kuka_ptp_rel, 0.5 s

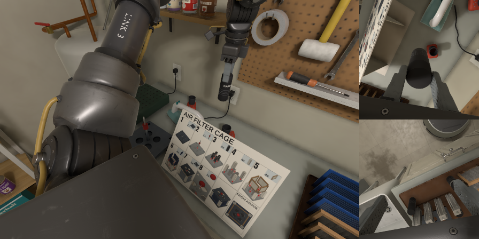R joints 148 61 -128 139 -81 28 161, 343 -389 1238, 0 0 -100, 0 100 0, 110. L joints 134 35 -138 81 -77 37 63, 565 411 1287, 1 0 -100, 89 45 0, 38. Torso joints 885. Base. Head 54 43. Camera 100 67 1586, 43 59 -69, 81 -59 0

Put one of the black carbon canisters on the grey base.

R: PTP_REL {A1 -0.03, A2 0.14, A3 -0.09, A4 -0.15, A5 -0.12, A6 -0.09, A7 -0.30}
L: PTP_REL {A1 -0.02, A2 -0.08, A3 0.03, A4 -0.01, A5 -0.01, A6 0.01, A7 0.06}
L: GRIP(28.2)
SET_base({forward 0.0, left 0.0, turn_left 16.98})
